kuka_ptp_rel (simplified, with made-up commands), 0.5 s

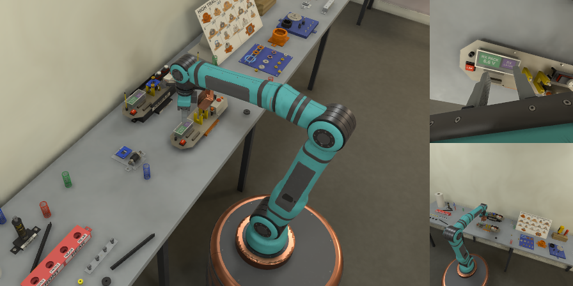R joints 24 -15 114 -1 81 148, 463 -178 963, -1 -1 -100, 14 -99 1, 40. Camera 201 1031 2125, 8 -68 -73, -98 -17 6

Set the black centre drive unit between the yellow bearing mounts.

PTP_REL {A1 -12.62, A2 4.08, A3 -2.54, A4 -0.17, A5 -2.12, A6 -15.54}
